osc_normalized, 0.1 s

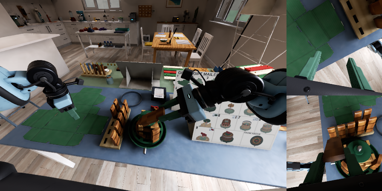R 401 -34 311, 1 74 -67, 100 -1 0, 39. L 423 366 221, 1 0 -100, -70 -72 0, 54. Base. Camera 184 10 587, 73 9 -67, 12 -99 0

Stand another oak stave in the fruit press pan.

[0.001, 0.028, 0.001, -0.021, -0.003, 0.056, 0.53, 0.000, 0.000, 0.000, 0.000, 0.000, 0.000, 0.02, 0.000, 0.000, 0.000]
